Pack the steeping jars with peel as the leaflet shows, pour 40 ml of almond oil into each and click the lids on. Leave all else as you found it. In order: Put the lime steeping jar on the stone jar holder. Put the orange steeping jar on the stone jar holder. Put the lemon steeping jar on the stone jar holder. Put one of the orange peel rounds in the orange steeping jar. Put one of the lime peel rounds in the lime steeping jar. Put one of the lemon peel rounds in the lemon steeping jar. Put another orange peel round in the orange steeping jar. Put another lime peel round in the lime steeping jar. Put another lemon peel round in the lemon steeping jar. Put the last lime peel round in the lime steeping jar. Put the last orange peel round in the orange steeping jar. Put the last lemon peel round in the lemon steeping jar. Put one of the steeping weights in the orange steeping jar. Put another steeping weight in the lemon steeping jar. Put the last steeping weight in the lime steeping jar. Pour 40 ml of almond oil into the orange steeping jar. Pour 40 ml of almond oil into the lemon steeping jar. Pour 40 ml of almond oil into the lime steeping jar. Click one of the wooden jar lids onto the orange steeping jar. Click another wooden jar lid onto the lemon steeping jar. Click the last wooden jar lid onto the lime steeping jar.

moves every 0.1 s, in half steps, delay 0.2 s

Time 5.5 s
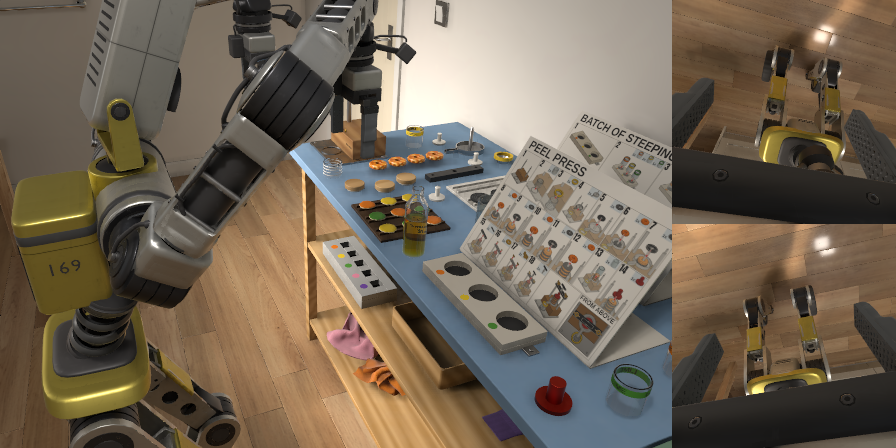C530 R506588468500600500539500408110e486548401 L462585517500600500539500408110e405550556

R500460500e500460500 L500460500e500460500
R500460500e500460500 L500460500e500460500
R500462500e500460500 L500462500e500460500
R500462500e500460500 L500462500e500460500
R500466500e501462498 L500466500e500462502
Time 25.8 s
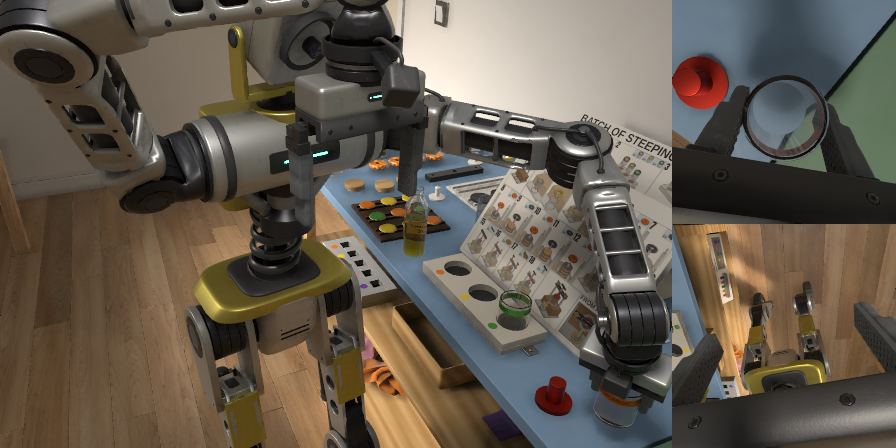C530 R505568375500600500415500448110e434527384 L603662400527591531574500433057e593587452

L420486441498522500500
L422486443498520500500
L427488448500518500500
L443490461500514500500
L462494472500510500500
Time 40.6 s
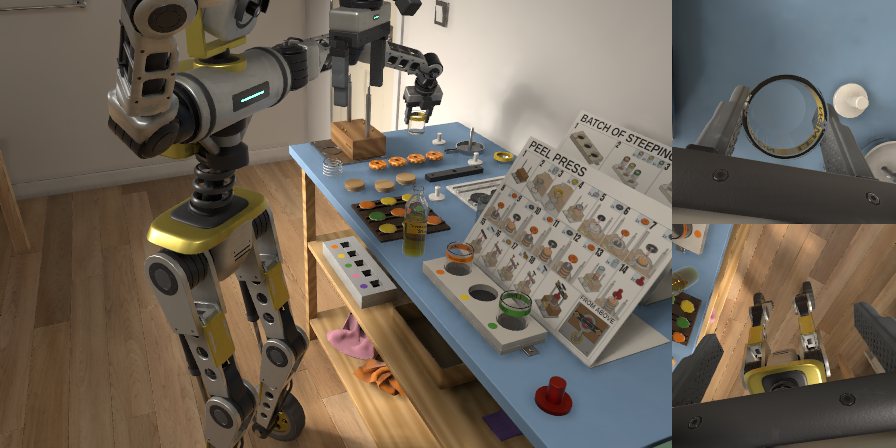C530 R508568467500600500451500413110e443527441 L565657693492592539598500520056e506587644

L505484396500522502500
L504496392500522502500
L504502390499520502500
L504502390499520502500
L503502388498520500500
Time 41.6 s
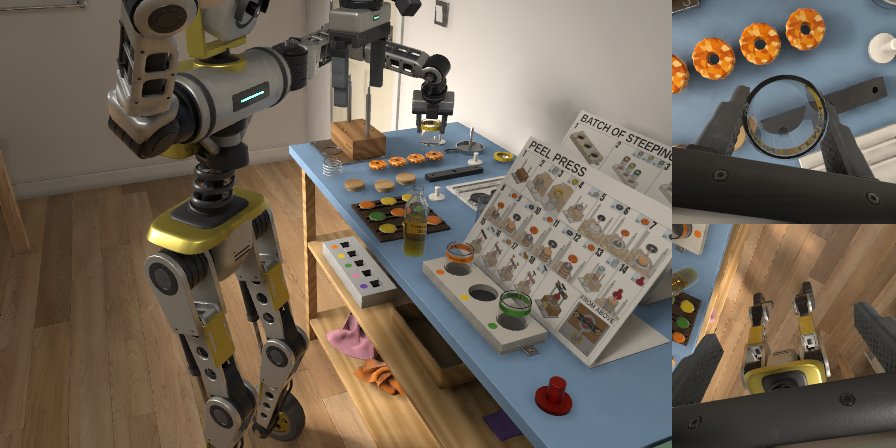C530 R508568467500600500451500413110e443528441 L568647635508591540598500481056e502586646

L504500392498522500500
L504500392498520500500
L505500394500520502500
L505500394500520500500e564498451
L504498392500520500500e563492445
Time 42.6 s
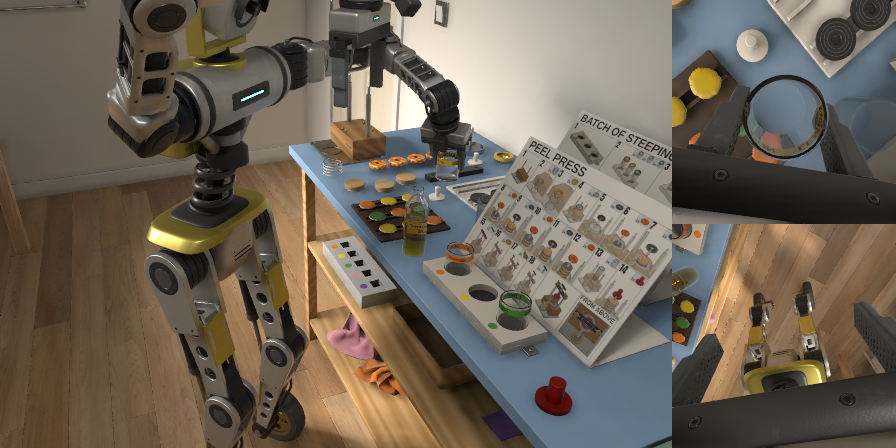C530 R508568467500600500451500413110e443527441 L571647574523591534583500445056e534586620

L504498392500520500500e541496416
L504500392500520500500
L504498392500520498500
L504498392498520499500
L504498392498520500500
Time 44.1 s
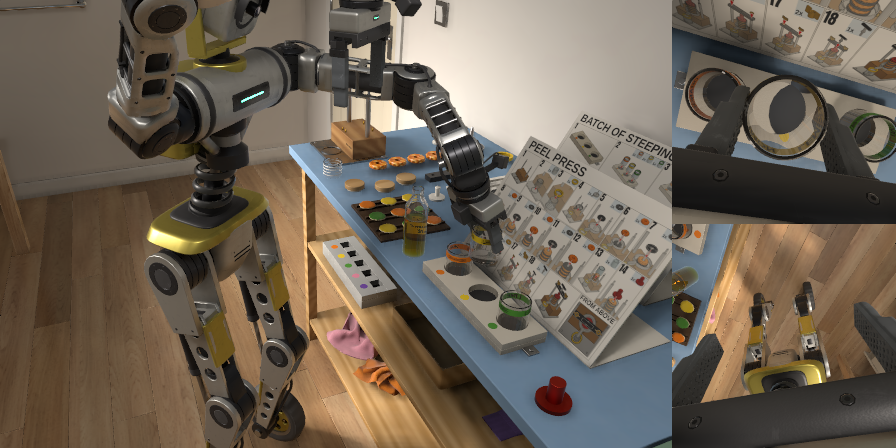C530 R508568467500600500451500413110e443527441 L575651488537591517541500409056e541590549

L503544495
L502524501
hold
L498500500
hold
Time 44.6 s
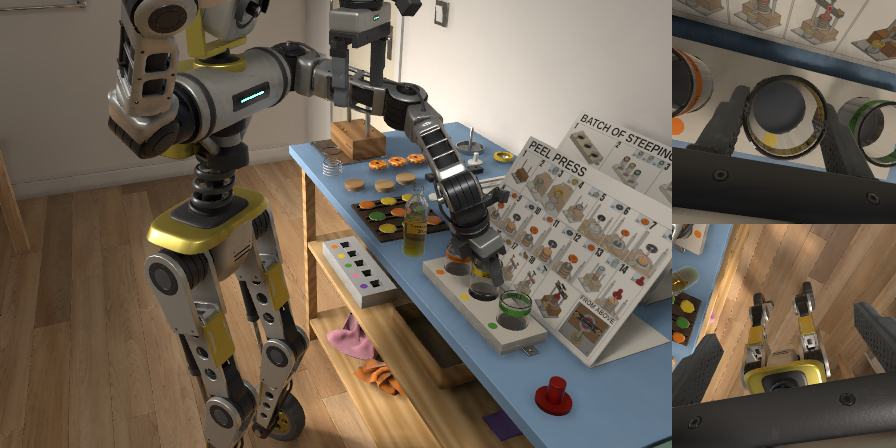C530 R508568467500600500451500413110e443527441 L576664483538591516539500408056e536597542

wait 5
L499504504
L499508506
L501512504
L500514500
L500518498
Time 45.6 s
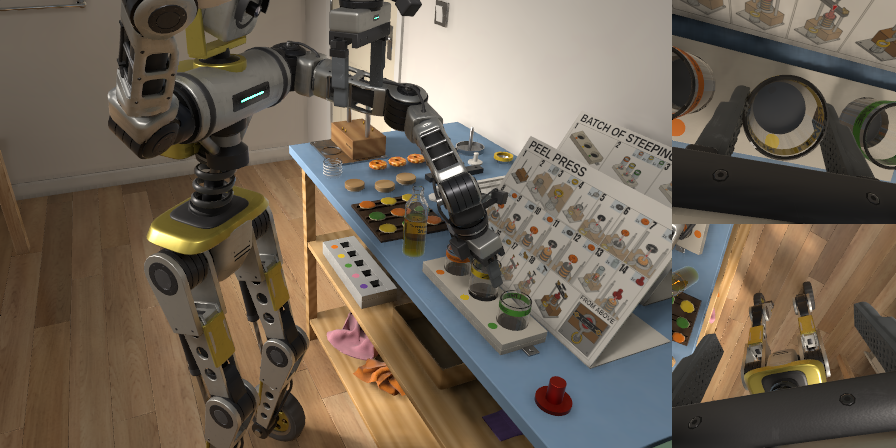C530 R508568467500600500451500413110e443527441 L575665484538591516539500408056e537597543

L500520500
L500514500
L500506500
hold
hold
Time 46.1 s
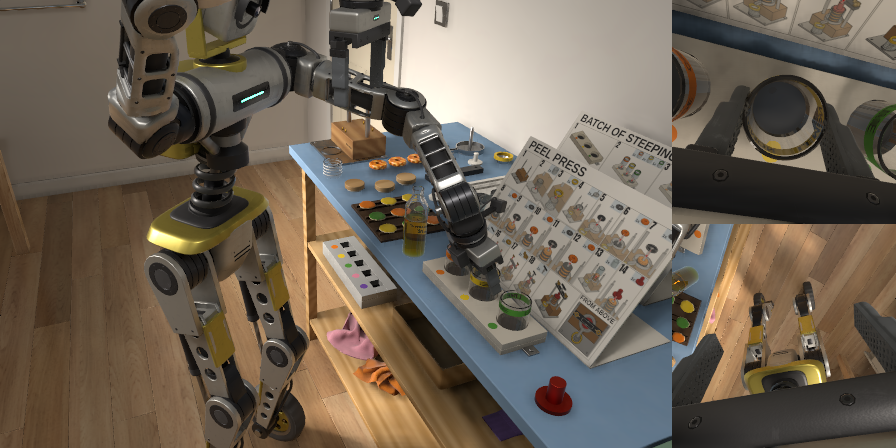C530 R508568467500600500451500413110e443527441 L575670484538591516539500408056e536600542

L500500500500500500516
hold
hold
hold
hold
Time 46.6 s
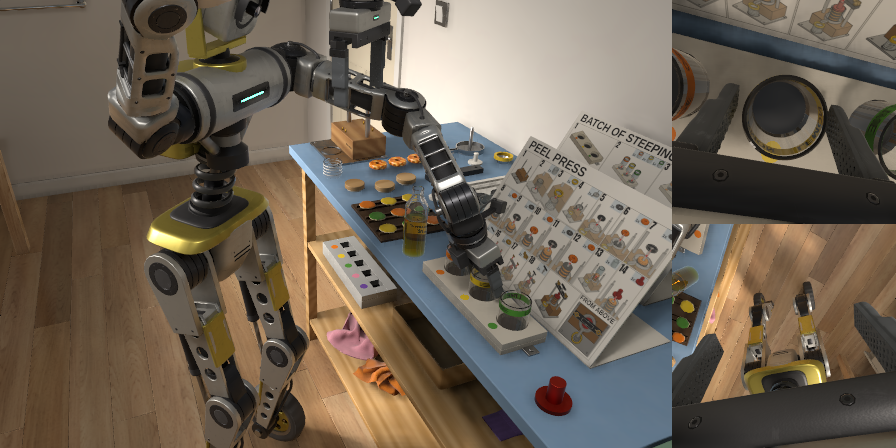C530 R508568467500600500451500413110e443527441 L575670484538591516539500408072e535600542

hold
L500480500
L500460502
L498438509
L497428521
L494442553
L488466585
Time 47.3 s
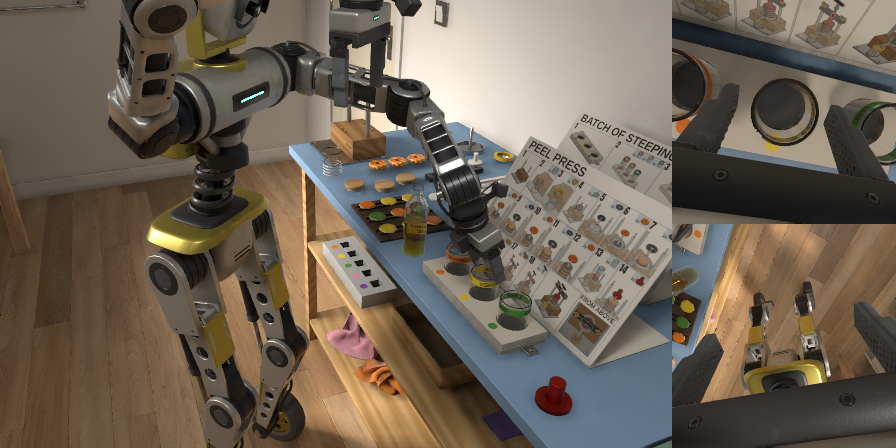C530 R508568467500600500451500413110e443527441 L575659485538591516538500408072e538595544

L486480602
L487484606
L487486604
L487486604
L487486606
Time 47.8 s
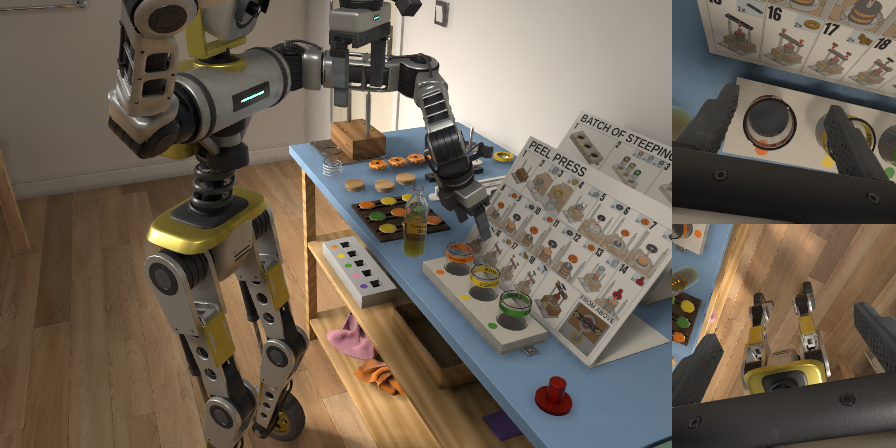C530 R508568467500600500451500413110e443527441 L572651509538591515538499408072e546588569

L487486606
L487486604
L487486604
L487484604
L487484604
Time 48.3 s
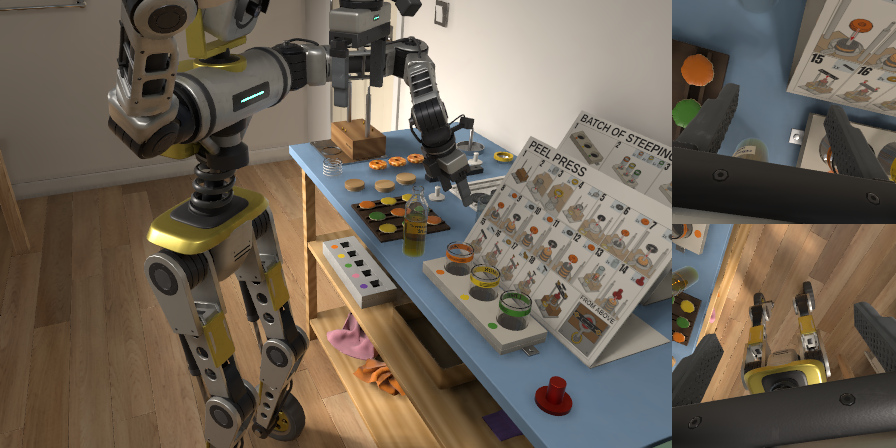C530 R508568467500600500451500413110e443527441 L568646538538591515538499408072e544585598

L488486600
L488488592
L491490570
L495492548
L498496525
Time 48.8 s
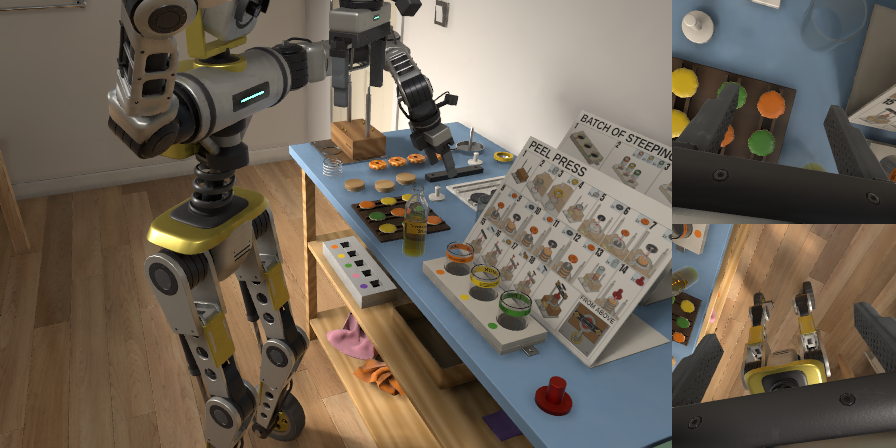C530 R508568468500600500451500413110e443527441 L564642567538591515538499408072e527584628

hold
hold
hold
B500500502
B500500509
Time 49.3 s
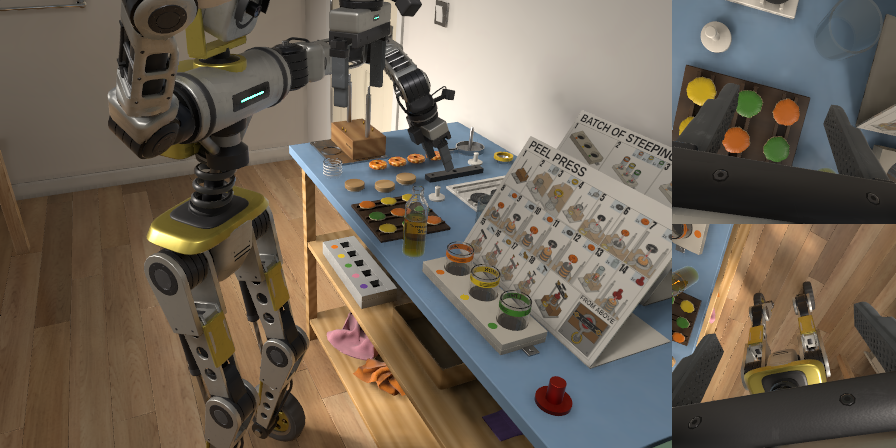C530 R508568467500600500451500413110e443527441 L563641570538591516539500408072e525585631

B500500520
R500500502 B500500531
B500500541
L499500502 B500500550
R500500502 B500500557
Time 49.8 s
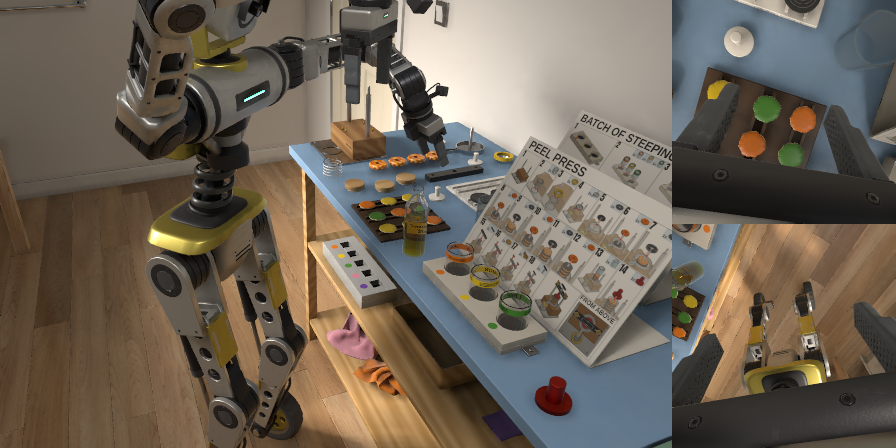C530 R513568473500600500458500409110e448527441 L561641579537591519545500411072e519585636

B500500564
B500500569
L500500502 B500500573
B500500576
B500500578
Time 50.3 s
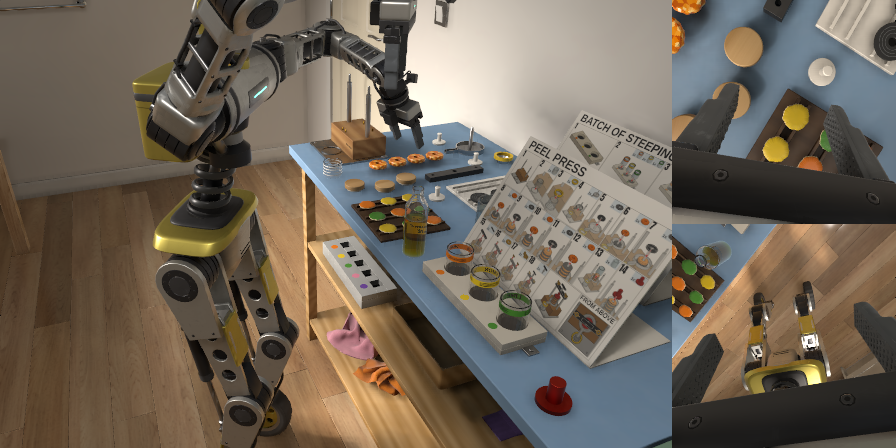C530 R526568494500600500481500402110e469527447 L546641608531591527565500424072e494585653

B500500577
B500500575
R500500500 B500500572
B500500568
B500500561
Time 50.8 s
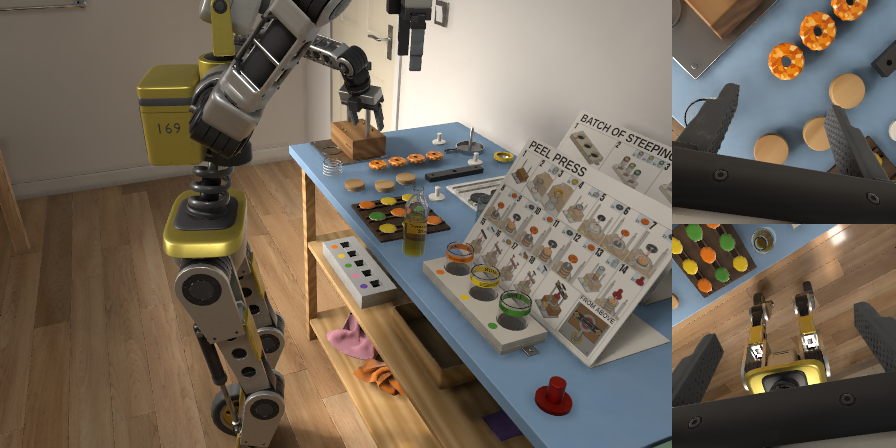C530 R534568523500600500510500401110e494527462 L520641638522591535585500447072e457585665

B500500554
B500500546
L501500498 B500500537
R501500498 B500500527
B500500517
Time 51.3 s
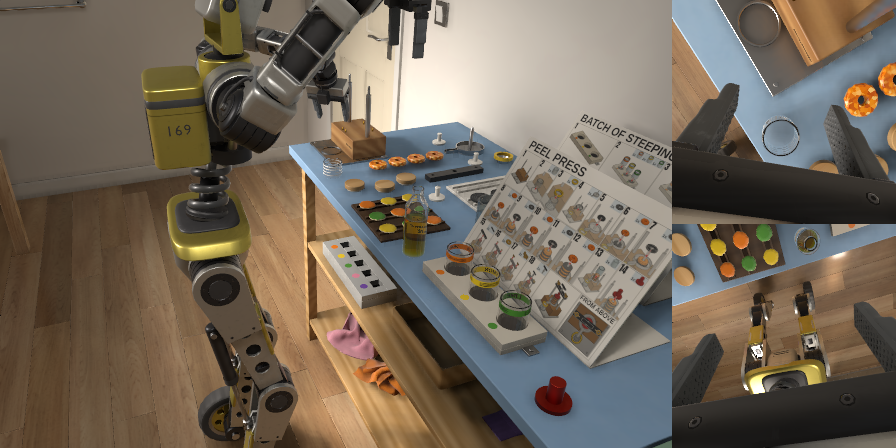C530 R534568544500600500531500405110e509527477 L496641654514591538594500466072e427585667

L502500500
R500500498
hold
hold
hold
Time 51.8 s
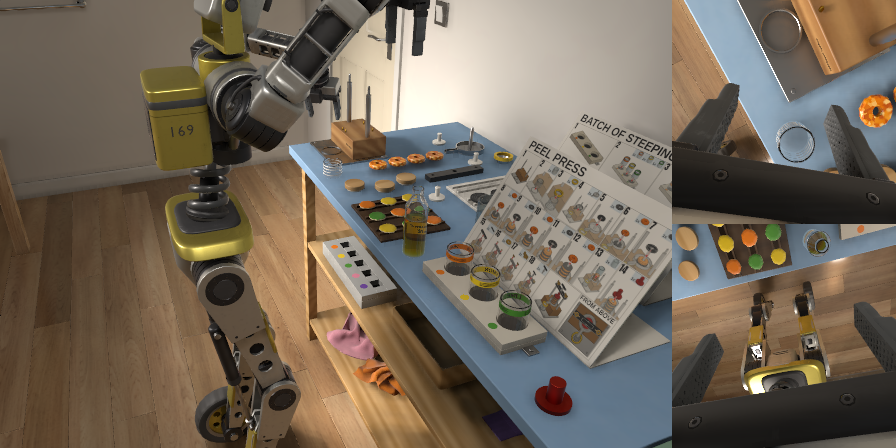C530 R534568548500600500535500406110e512527481 L492641656512591539595500470072e420585666

R498518507500500500481
R495540514500500500461
R491566523
R489584531500502500480e516512517
R486596534e516514525
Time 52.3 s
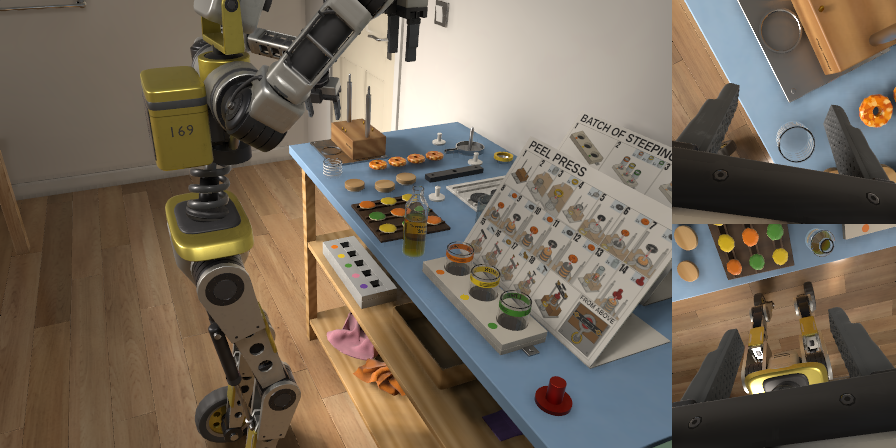C530 R533574550500600500535500406071e513528481 L492641656512591539595500470072e420585666

R486600536e520518530
R486602536e521520536
R486602536e523522542
R486602536e522526546
R486600536e521530551
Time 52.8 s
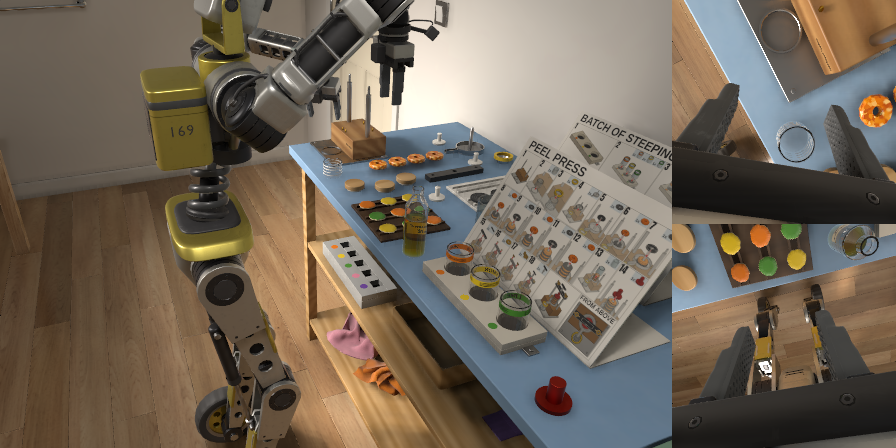C530 R529602560500600499535500406052e519533489 L492641656512591539595500470072e420585666

R486600536e518534555
R484602537e517538560
R484602537502502500500e513542561
R486600536e509546564
R486600536
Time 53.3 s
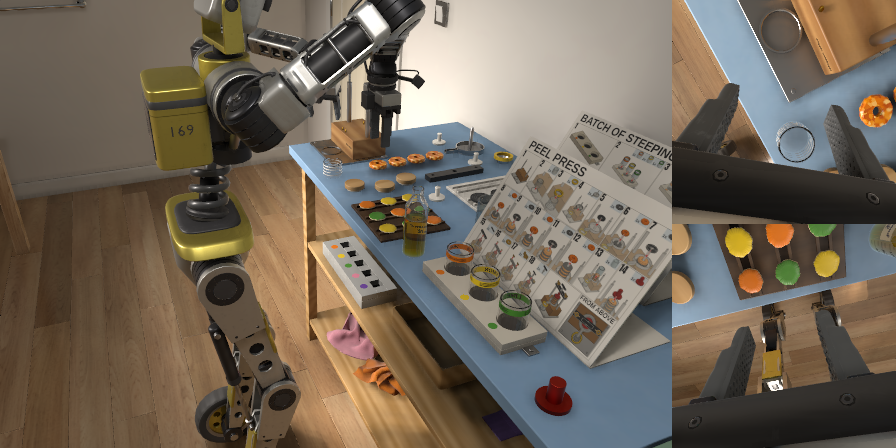C530 R525630570500600500534500406052e524542504 L492641656512591539595500470072e420585666

R486600536
R488598534
R489590531e507574546
R490570525e511572528
R494548518e510556514
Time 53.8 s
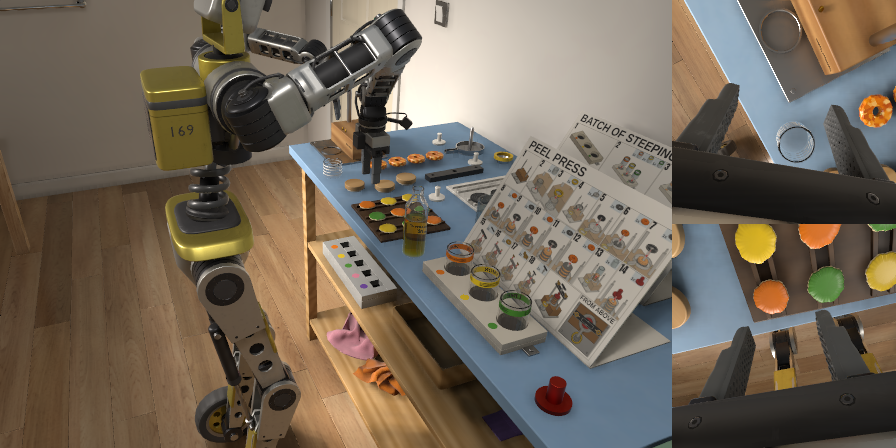C530 R521658580500600500534500406052e526558521 L492641656512591539595500470072e420585666

R498522509e505528505
R499506502e502510501
hold
hold
hold
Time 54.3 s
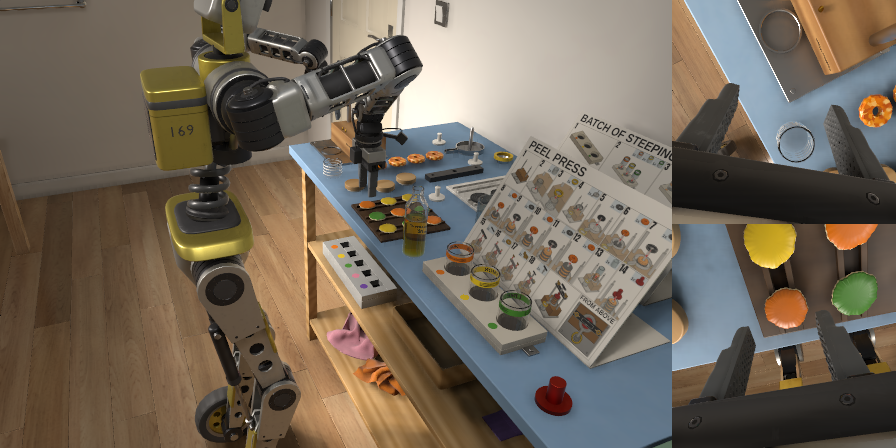C530 R520667583500600500534500406052e528570525 L492641656512591539595500470072e420585666

Re513524486
Re526552471
Re527566467
R500500500e521572470
Re514574472
Re508576473
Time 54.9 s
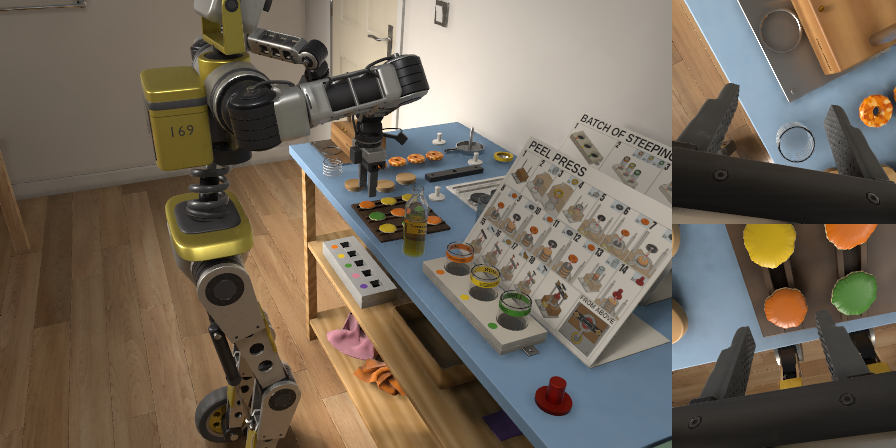C530 R520667583500600500534500406052e532579520 L492641656512591539595500470072e420584666

Re501578479
Re494580483
Re486580487
Re481576490
Re476572496
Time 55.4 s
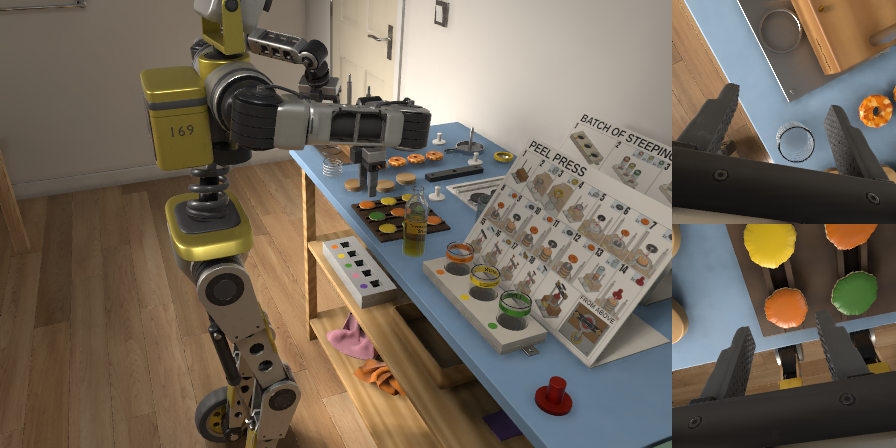C530 R520667583500600500534500406052e534600513 L492641656512591539595500470072e420585666

Re469572499
Re472556503
hold
hold
R500500500
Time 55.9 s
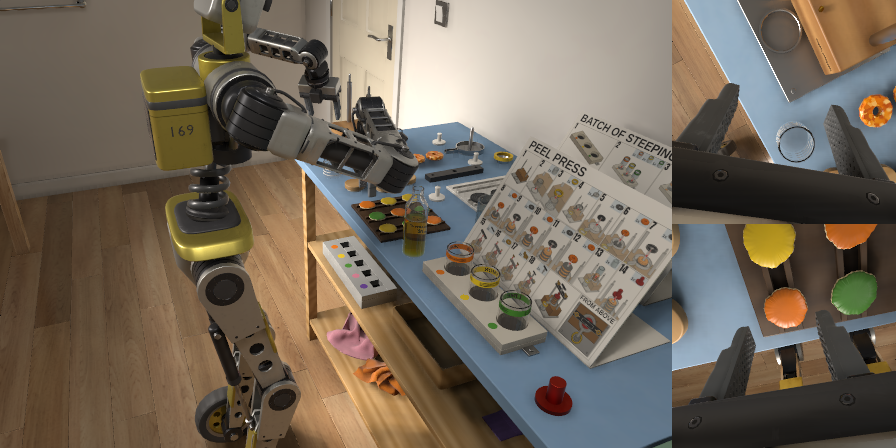C530 R520667583500600500533500406052e527620512 L491641656512591539595500470072e420585666

hold
hold
R500510500
R501522498
R503534497
R503542497
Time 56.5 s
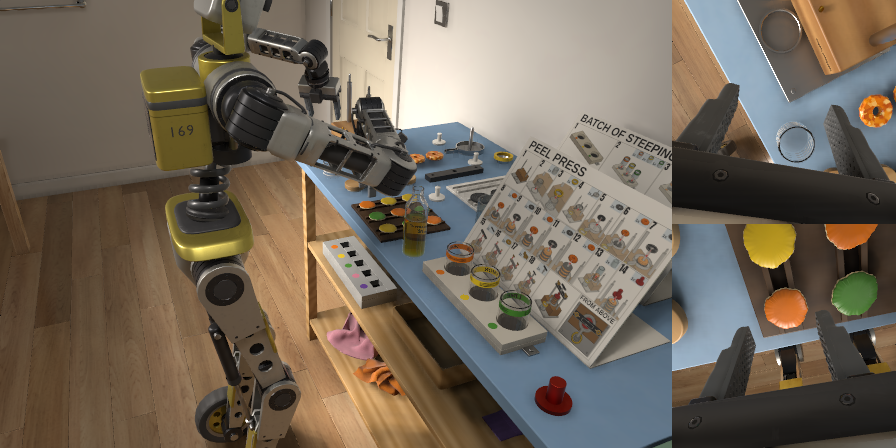C530 R520668583500600500534500406052e527620512 L491641656512591539595500470072e420585666

R501538498
R500530498500500500497
R500520500
R500510500
R498504500500500500497
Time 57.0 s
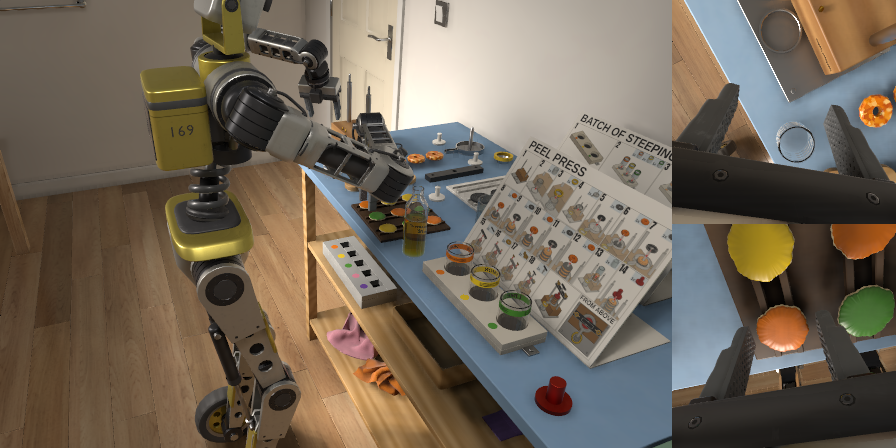C530 R521678583500600500534500406049e525624511 L492641656512591539595500470072e420585666

hold
R500500500500500500497
hold
R500500500500500500497
hold
